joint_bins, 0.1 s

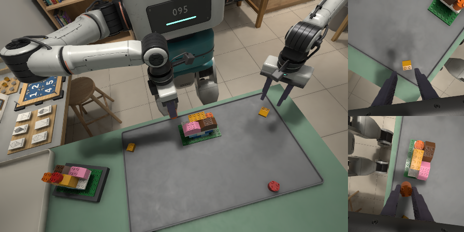R joints 108 35 -99 122 -77 84 -7, 347 -106 935, 0 0 -100, 100 5 0, 30. L joints 110 61 -114 122 94 -80 11, 379 263 882, 0 0 -100, -74 -67 -1, 47. Torso joints 321. Base. Camera 718 -96 1470, -54 -1 -84, 21 97 -15

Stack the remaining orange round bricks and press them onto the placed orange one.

128 112 129 117 129 126 149 0 128 128 128 128 128 128 128 94 128 128 128 128
